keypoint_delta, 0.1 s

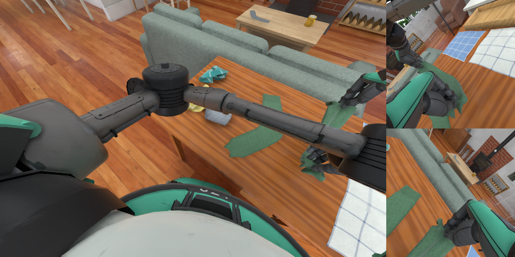R 485 347 273, 1 100 0, 27 -1 96, 0, tips 15 37 125, 21 49 125, 4 48 125, -13 47 122, -27 49 110. L 314 348 68, 0 100 -1, -91 0 -42, 0, tips 14 -41 124, 22 -50 126, 3 -48 125, -13 -47 122, -28 -49 109. Base. Head 15 55. Camera 1277, -3 88 47, 100 3 0

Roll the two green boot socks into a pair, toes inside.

R479493517t505535483i499482492m500493496r500501500l500500500 L480493517498501500498501500t505467482i497521490m502508495r500499500l500499500 B500500500
